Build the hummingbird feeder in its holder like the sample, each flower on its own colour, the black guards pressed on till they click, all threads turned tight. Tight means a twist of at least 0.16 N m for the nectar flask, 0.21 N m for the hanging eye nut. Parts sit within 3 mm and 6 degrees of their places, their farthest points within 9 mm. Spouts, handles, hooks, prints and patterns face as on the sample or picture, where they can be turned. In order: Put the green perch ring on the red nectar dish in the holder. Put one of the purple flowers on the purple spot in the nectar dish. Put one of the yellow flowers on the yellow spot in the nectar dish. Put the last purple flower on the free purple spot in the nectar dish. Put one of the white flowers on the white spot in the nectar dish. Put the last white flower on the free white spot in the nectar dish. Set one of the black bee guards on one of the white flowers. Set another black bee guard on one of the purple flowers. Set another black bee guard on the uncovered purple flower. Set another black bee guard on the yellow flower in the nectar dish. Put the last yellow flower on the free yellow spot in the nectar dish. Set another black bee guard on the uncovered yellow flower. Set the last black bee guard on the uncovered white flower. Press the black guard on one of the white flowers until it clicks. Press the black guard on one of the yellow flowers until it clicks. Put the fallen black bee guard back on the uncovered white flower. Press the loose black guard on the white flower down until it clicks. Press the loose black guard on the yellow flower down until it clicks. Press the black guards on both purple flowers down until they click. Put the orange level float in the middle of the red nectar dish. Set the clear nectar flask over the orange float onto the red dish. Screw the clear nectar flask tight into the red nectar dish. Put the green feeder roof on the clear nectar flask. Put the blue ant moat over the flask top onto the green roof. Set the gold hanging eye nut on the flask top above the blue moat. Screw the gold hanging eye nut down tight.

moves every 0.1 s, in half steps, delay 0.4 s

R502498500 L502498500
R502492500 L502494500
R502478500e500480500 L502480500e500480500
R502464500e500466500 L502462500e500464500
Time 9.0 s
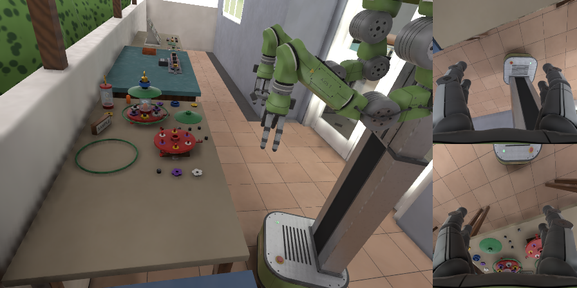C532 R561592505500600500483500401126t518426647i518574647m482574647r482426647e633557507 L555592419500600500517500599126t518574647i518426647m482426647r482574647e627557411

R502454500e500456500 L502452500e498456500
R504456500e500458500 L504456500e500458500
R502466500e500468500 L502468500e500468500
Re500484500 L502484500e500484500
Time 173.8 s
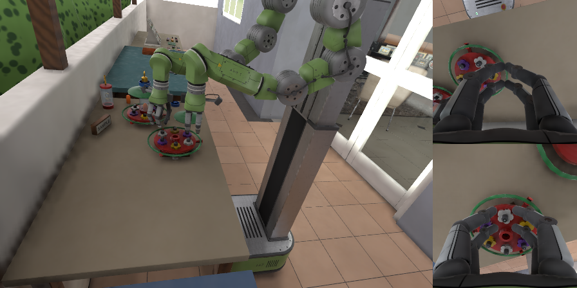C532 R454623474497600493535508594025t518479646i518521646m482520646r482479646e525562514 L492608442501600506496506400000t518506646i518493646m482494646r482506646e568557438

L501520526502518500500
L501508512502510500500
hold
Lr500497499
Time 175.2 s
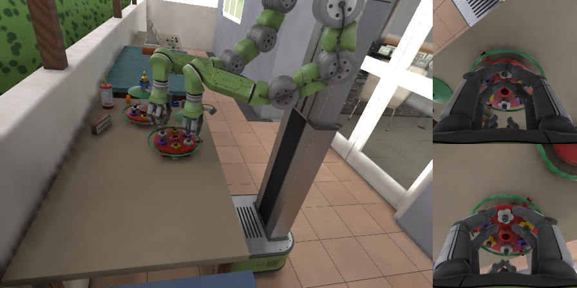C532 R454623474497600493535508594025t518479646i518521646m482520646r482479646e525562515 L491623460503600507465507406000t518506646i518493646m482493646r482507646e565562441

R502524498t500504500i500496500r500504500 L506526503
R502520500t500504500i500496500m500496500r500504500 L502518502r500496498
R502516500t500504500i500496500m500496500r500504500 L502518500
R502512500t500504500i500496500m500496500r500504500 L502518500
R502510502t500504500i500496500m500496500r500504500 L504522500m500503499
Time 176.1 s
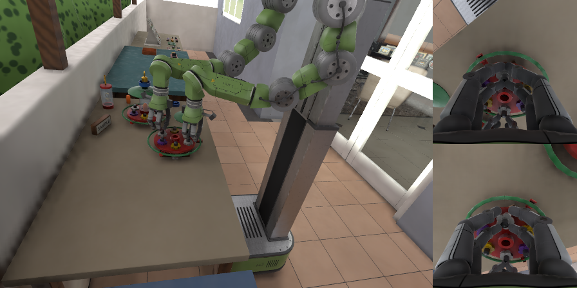C532 R454629474497600494535507594010t518488646i518514646m482513646r482487646e524562514 L491629460502600507465507406000t518506646i518493646m482494645r482507645e566564441

R496506502t500504500i500495500 L506536501
R496512502t500501499i500497498m500496499r500504499 L506528501m500503502
R496518502t500504497i500493496m500490497r500509497 L506520501
R498522500t500502498i500496497m500494498r500505498 L508514501
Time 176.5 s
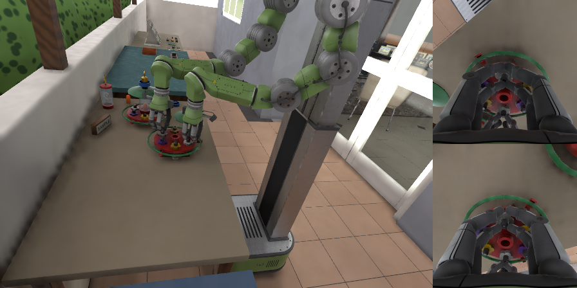C532 R455629474497600494535507594000t518493646i518508647m482511646r482486647e524562514 L491630460499600507465506406000t518506646i518493646m482494643r482508645e566564441

R500526502r500505499 L508510499r500494499
Ri500497499 L506510499
Ri500497499r500505500 L506510499
R502502502 L506508499
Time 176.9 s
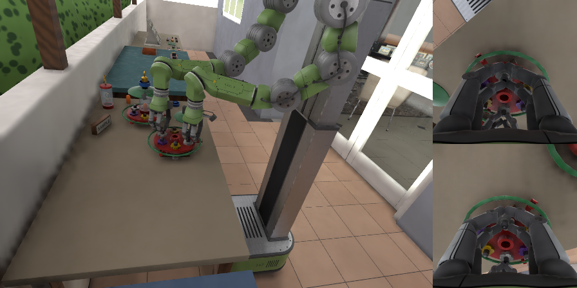C532 R454631474497600493535507594000t518494646i518506646m482512646r482487646e524562514 L491629460499600507465507406000t518506646i518493646m482495644r482508646e566565441

R502490502 L506502499i500504499
R500476502 L506494499m500502500
R500462502 L506486499
R502456500 L506472501
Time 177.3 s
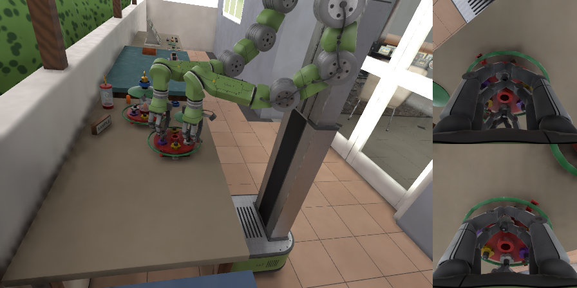C532 R454632474498600493534507594000t518494646i518507646m482512645r482484647e523562514 L491629460500600507465507406000t518506646i518493646m482496644r482508646e566564441

R506460501 L504464500
R504474500 L504476500
hold
hold
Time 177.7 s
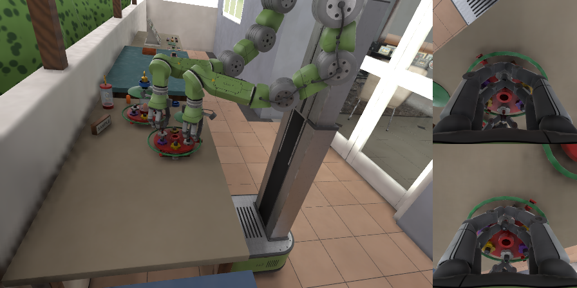C532 R454627474497600494535507594000t518494646i518507646m482513646r482485647e524562514 L491627460502600507465507406000t518506646i518493646m482495646r482507646e566564441

hold
hold
hold
Lr500496498
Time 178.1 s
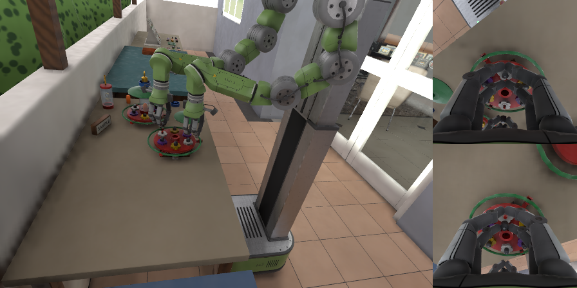C532 R454623474497600494535507594000t518494646i518507646m482513646r482485647e524561514 L492623460502600507465507406000t518506646i518493646m482495646r482507646e566562441

R506498505500506500500 L500498498500506500500
R507500511500516498500 L497498490498516500500
R510500519502528498500 L494498483498528500500m500502499
R514500524502536498500 L490500479498536500500
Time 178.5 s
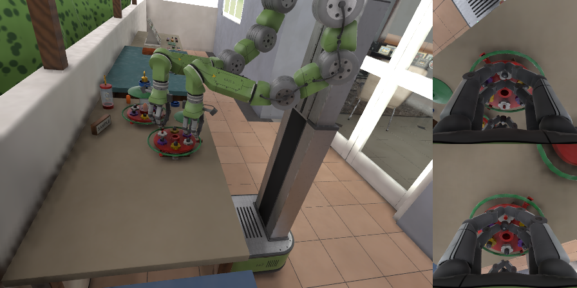C532 R454623474497600494535507594000t518494646i518507646m482513646r482485647e524561514 L491623460502600507465507406000t518506646i518493646m482495646r482507646e566562441

R518500524502540498500 L486500478498540502500
R518498522502540498500 L486498478498540502500
R520498520502540498500 L486498480498540502500m500503499
R520498520502540498500 L484498480498540504500
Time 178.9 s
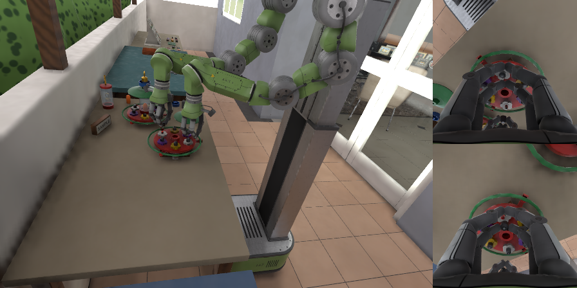C532 R455623477497600495547506588000t518494646i518507646m482513646r482485647e525562515 L490623457503600506453506412000t518506646i518493646m482494646r482507646e565562441

R522500518502540498500 L482498482498540504500
R522500516502540498500 L480498484498540504500
R525500515502540498500 L477498486498540502500
R525500515502540498500 L479500488498540502500t500498499
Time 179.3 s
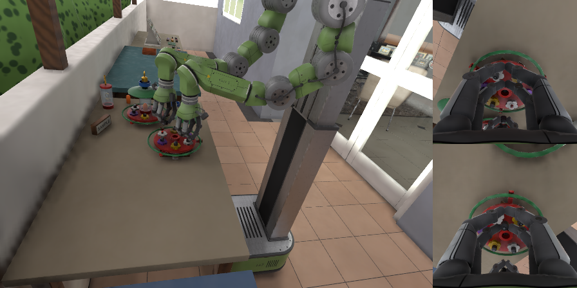C532 R459623481497600497570504571000t518494646i518507646m482513646r482485647e529564517 L487623453504600503430505429000t518506646i518493646m482494646r482507646e562563441

R527500511502540496500 L479500490498540504500
R527498511500540496500 L477500491498540504500
R525498507500536498500 L479498494500536504500
R521500506500528498500 L482498496500530502500
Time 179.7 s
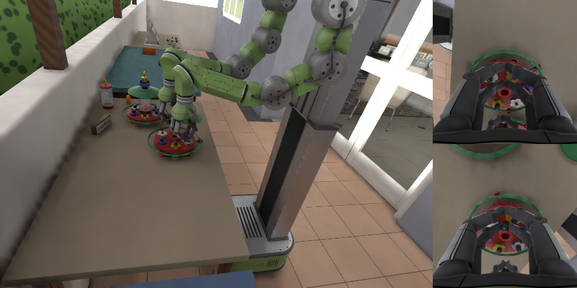C532 R463623485498600499588503548000t518494646i518507646m482513646r482485647e533567520 L482623449502600501412503452000t518506646i518493646m482494646r482507646e558563441

R514500503500518498500 L490498497500520502500
hold
hold
R504498500
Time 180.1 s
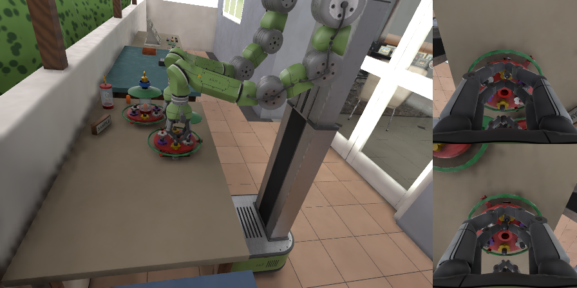C532 R468623486499600500597501523000t518494646i518507646m482513646r482485647e537568521 L477623448501600500403501477000t518506646i518493646m482494646r482507646e554563441

hold
hold
hold
R500512500502502500500 L500512502
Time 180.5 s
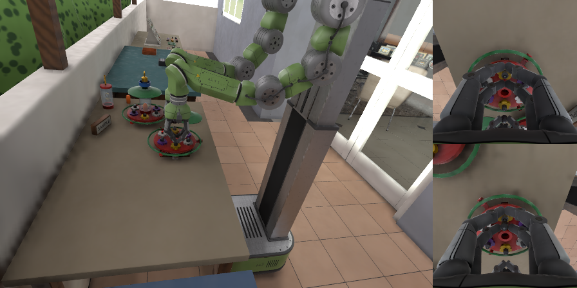C532 R469623487500600500598500517000t518494646i518507646m482513646r482485647e538569522 L476623447500600500401500483000t518506646i518493646m482494646r482507646e553563441

R498524500 L500524502
R498526500 L500526502
R500518500 L502520502
R502514500 L502518500
R504514502 L504518500
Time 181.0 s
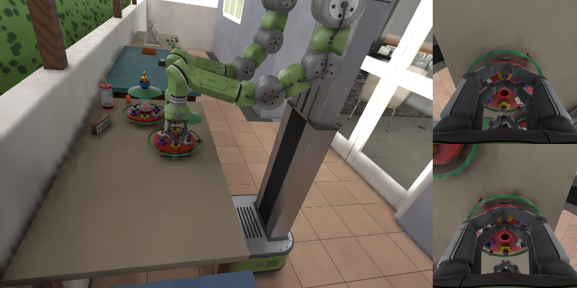C532 R470625487500600500599500517000t518494646i518507646m482513646r482485647e538569522 L476625448500600500401500483000t518506646i518493646m482494646r482507646e553564441

R504514502 L504522500
L504530500
R498508500m500495499 L504536500
R498508502 L504540500r500495499
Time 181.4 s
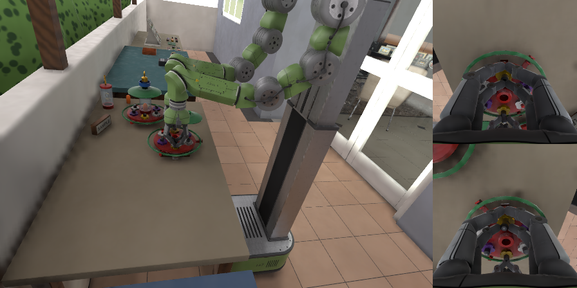C532 R469629487500600500599500517000t518494646i518507646m482512646r482485647e538569522 L476628448500600500401500483000t518506646i518493646m482494645r482507646e553565441

L506538501
L508536501
R498512502 L506524501
R498518502 L506516501
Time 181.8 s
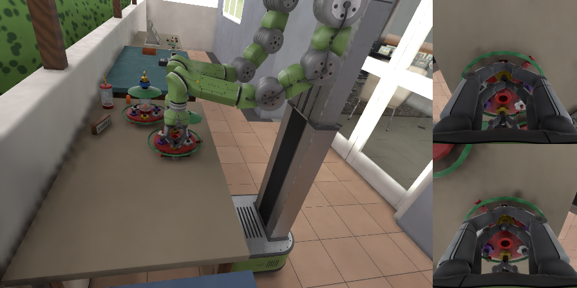C532 R470630487500600500599500517000t518494646i518507646m482511646r482486647e538570521 L475629448498600501401498483000t518506646i518493646m482495643r482508645e552565441

R498524502 L506510501
R498528502 L506506501
L504506500m500498503
Rt500503499i500494498m500491499r500507498 L502506500
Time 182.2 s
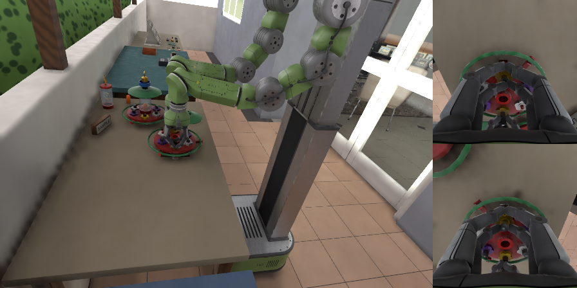C532 R470630487500600500599500517000t518494646i518507646m482511646r482486646e538570521 L475630448498600501401499483000t518506646i518493646m482498641r482510647e553565441

R504504502t499505498i500492496m500487496r500510496 L502504500
R504492502t499506498i500491496m500486496r500512496 L502500500m500498502r500493497
R502478502t499507497i500490495m500485494r500513495 L502492500
R502466502t500504498i500494497m500488496r500510496 L504482500
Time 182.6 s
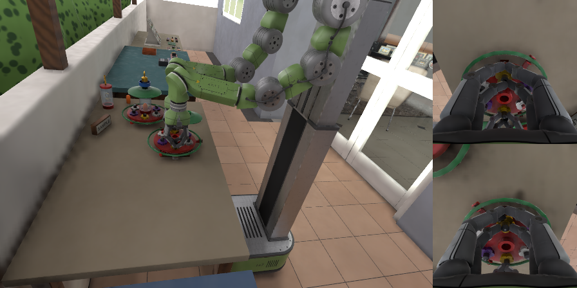C532 R469632487500600499599500517000t519494645i518506646m482514646r482486646e537570522 L476629448499600500401499483000t518506646i518493646m482499642r482510647e553565441

R502458502t500500499i500498499m500493497r500506498 L506470501
R504460500i500499499m500493498 L504464500
R502472498 L504476500r500496498
Ri500498499 L502490500
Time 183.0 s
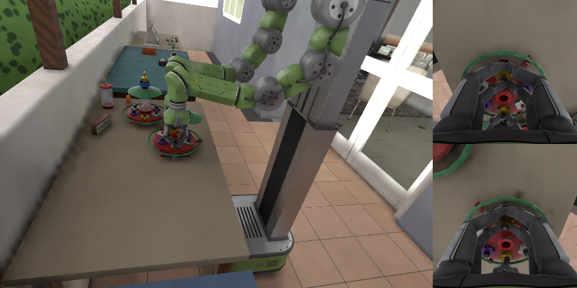C532 R469630487500600500599500517000t518494646i518506645m482513647r482486646e538570522 L476629448500600500401500483000t518506646i518493646m482496645r482509647e553565441

R502500500
Rt500502500
Ri500497499
hold
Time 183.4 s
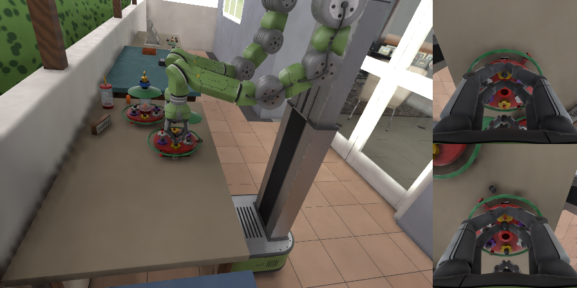C532 R469623487500600500599500517000t518493645i518507645m482514647r482485647e538569521 L476623448500600500401500483000t518506646i518493646m482494645r482507646e553563441

R502500500
R502508500
R502518500498500500500
R502522500
R500522500
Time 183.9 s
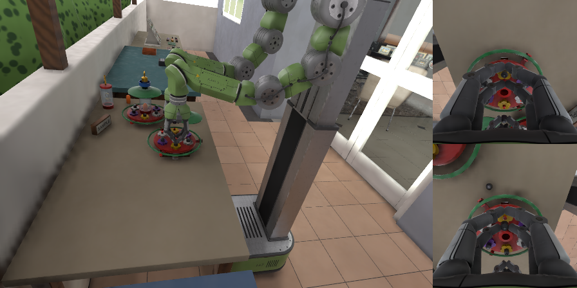C532 R469623487500600501599500517000t518493646i518507645m482514647r482485647e538569521 L476623448500600500401500483000t518506646i518493646m482494645r482507646e553563441

R500518500
R502516500
R504516500
R502514500
